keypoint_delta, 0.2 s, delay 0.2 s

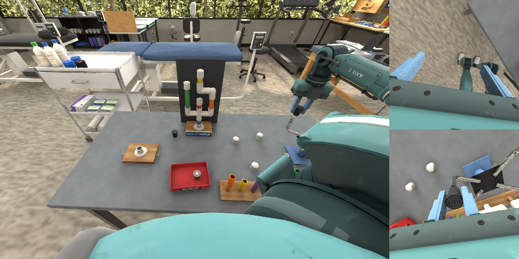R 431 356 487, 0 100 -1, 97 0 -24, 29. L -502 261 55, 0 100 0, 82 0 57, 110. Base. Head -34 44. Camera 581, 0 69 72, 100 0 0

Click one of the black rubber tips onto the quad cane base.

R499504501506501499497500502 L500500500 B500500500
